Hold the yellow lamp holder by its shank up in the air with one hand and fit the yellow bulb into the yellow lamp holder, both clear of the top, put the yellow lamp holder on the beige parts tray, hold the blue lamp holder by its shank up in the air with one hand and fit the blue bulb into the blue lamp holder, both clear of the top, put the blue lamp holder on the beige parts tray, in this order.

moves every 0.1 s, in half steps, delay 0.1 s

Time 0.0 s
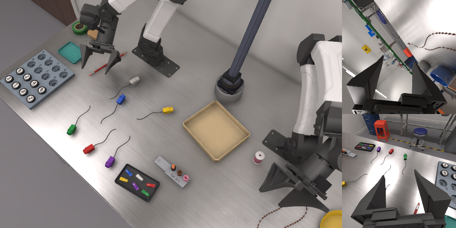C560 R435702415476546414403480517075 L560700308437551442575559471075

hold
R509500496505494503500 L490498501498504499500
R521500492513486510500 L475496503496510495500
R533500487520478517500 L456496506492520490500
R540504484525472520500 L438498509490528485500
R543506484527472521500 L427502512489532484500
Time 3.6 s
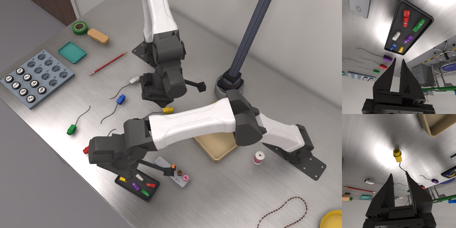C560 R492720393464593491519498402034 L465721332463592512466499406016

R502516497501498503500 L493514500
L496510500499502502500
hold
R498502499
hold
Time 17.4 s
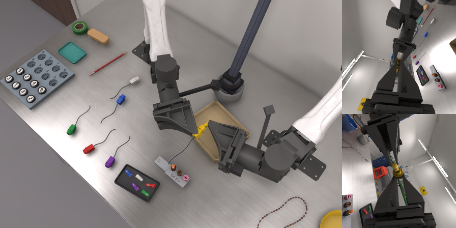C560 R517673344521485403479403510015 L519676348410508543513599508008

R610462588477424507500 L440516368487408494500
R610464588477424507500 L443514367487412494500
R603468581480428506500 L447514375490420494500
R585476564485442505500 L454516395492434493500
R565484544490456505500 L462516421494448494500
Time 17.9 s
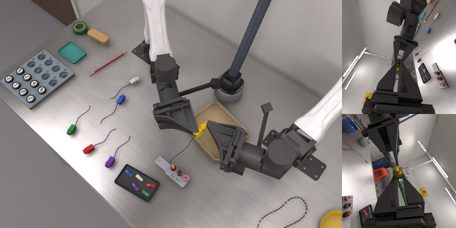C560 R518672344523484404479403511015 L518677346407508537512599508008

R547488531493468503500 L471512440496462495500
R531494519496480502500 L480510460498474496500
R515496507497492501500 L489508479499486497500
R498500496500504500500 L499502497500498500500
R483504490503512499500 L508500510500508500500
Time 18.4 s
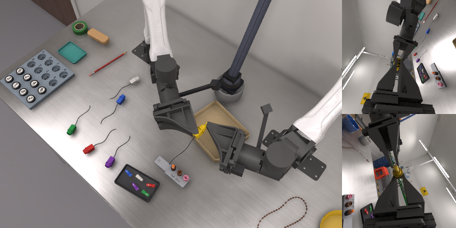C560 R516674343520487403479403509015 L519677347408508539512599508008

R472508485504518500500 L516496519502516501500
R475508487504516500500 L517496522503516499500
R477508488
L515496518503514502500
hold
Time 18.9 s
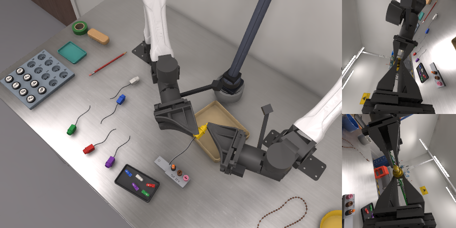C560 R515674343517487402479403509015 L520677348409508541513599508008

R477506488503514499500
L515496518502514501500
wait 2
R489502495500506500500 L505496508502506501500
R500498500499500502500 L497496498500498500516
R502496501499498502500 L496496495
R502498501 L496498495500498500500
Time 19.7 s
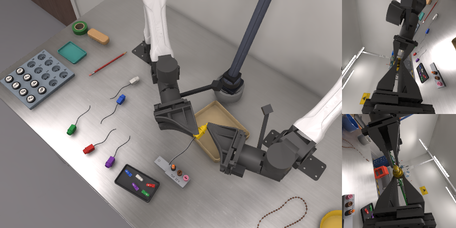C560 R516674343518487402479403509015 L519677348409508540513599509010

hold
R499500502 L502498501
R496508514500498507500 L514498499496504502500
R494518525503492514500 L525500497492508502500
R500524531506486525500 L523506493486514503500
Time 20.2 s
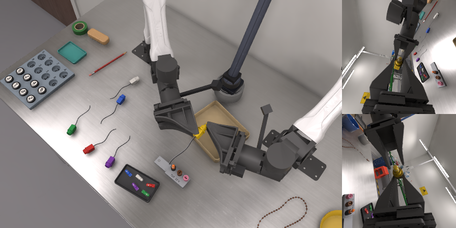C560 R516674344519487403481402509015 L520677347409508540512599508024

R506528532508482533500 L510510492480518502500
R510530530508482537500 L497514493475522503500
R512530526509480538500 L489516498472524504500
R513530524508480540500 L484518495472524504500
R514530523508478540500 L483520494472524504500
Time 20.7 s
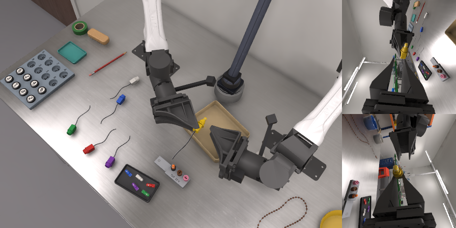C560 R517680350533499406504400503015 L521679345415514550510599490024

R514530523508478540500 L480522490470522503500
R514530523509480538500 L478524489470522503493
R516532524509480538500 L476524490468524502500
R518532525509478538500 L473524491466526503500
R518532525508478540500 L472526492465528504500
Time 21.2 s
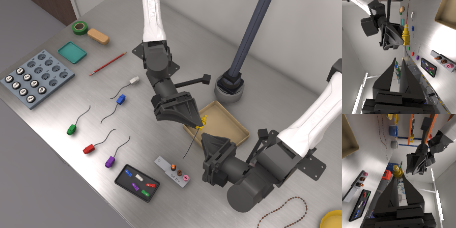C560 R520687355545518413535406499015 L517684343425525561503594466017

R516532524507478539500 L473526491465528504500
R513534522508480540500 L471528490466528503500
R511534521508480540500 L472528488464526502500
R511536521508482540500 L472526488464526502500
R510536522509480538500 L470524489465528504500
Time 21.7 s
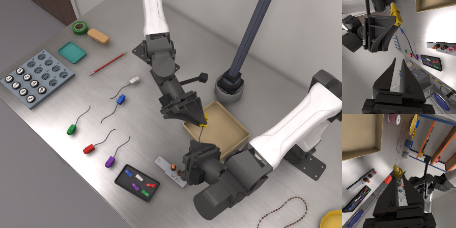C560 R523695360550539422563422501015 L510689341438541567490581442017

R510536522509480538500 L470526489465528504500
R513536522508480540500 L471528487465528504500
R511538521508480540500 L472528488466528503500
R509538520510480541500 L471528487466528503500
R509538520508480540500 L471526487466528503500
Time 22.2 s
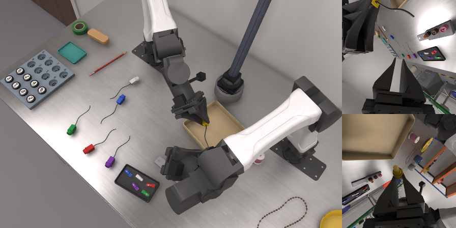C560 R526703365546559434583445509015 L503695338451558565473561426017

R509538520508480540500 L471526487463528503500
R508540521508480540500 L471528487463528503500
R508542521509480538500 L471528487465528504500
R508544521509480538500 L469528486466528503500
R507544519508482537500 L469526486466528503500
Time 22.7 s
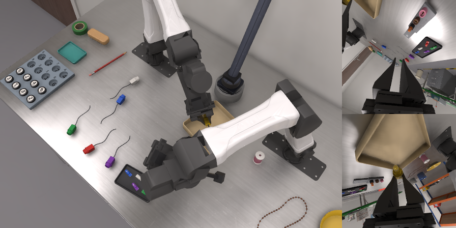C560 R529712370535576445594472520015 L496701336462574556454538420017

R507544516506484532500 L471526487466528503500
R506542513507486527500 L470526489466528503500
R505544510505488522500 L468524487467526504500
R503544507501492517500 L468520487469522505500
R501538503 L474516489474520505500
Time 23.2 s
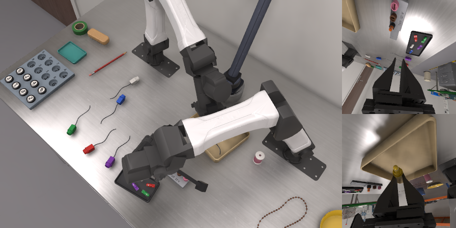C560 R530722374522586453595493531015 L489706333471586542436515425017

R499532502500498504500 L478514489479516504500
R500522500501498503500 L482510491485512502500
R499518497 L485508493489508503500
hold
R499506497499500502517
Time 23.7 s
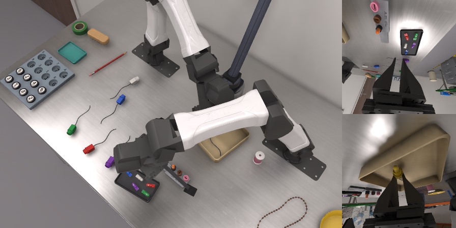C560 R531729374519587454594497533015 L484709331473591531428502431017

hold
hold
hold
hold
hold
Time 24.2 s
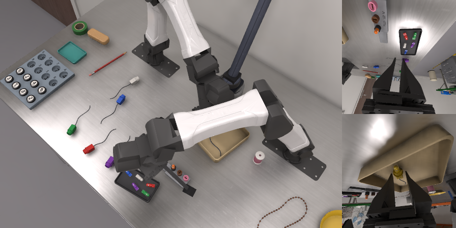C560 R531729374518587454594497533032 L484709331473591531427502431017

hold
R496484500500502500500 L493506500498500499500
R487466502500506500500 L489508503499498497500
R469446509500512500500 L480510506
R446436516502518501500 L472514511
R419440526504526500500 L465518516
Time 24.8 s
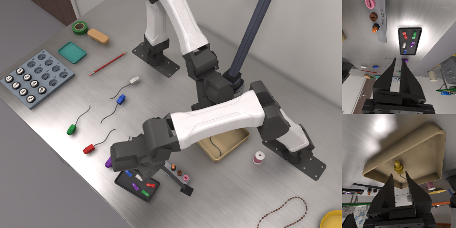C560 R528724375517587454595497530032 L482710331473591531428502431017

R402450534506532501503 L460520520
R392460540507536500500 L460522520
R388468542507536500500 L461524518
R383474546505534499500 L466522517
R381482549504534500500 L470522515
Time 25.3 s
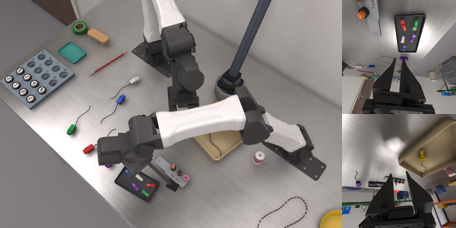C560 R506713382506589455600497506035 L473714335473591531428502431017

R381490549506534501500 L475520511
R382498548507536500500 L479520508
R383506546507536500500 L481518507
R386514545505536499500 L481520507
R395520539504532500500 L481520505
